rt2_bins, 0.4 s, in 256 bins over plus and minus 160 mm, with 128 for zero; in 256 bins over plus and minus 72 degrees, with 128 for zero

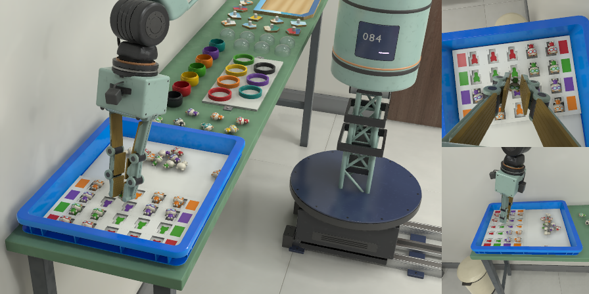R 1133 -424 76, 27 -3 -96, -26 -96 -5, 21. Camera 2162 67 847, -83 -23 -51, -28 96 3

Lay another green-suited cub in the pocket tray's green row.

0 145 128 118 122 124 149 227
